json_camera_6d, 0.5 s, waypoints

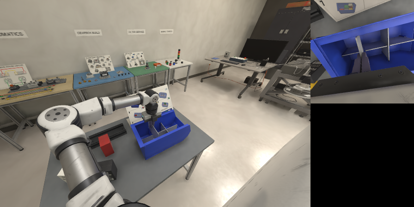R -22 144 676, 0 81 58, 89 -27 37, 2. Base. Head -28 36. Camera 685, 0 -81 -59
{"arm": {"position": [-0.022, 0.144, 0.676], "rotation": [-0.459, -0.520, 0.721, 0.888, -0.266, 0.374], "gripper": 0.002}, "base": [0.000, 0.000, 0.000], "head": [-0.489, 0.629]}

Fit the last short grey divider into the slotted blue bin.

{"arm": {"position": [-0.017, 0.154, 0.686], "rotation": [-0.459, -0.520, 0.721, 0.888, -0.266, 0.374], "gripper": 0.000}, "base": [0.000, 0.000, 0.000], "head": [-0.489, 0.630]}
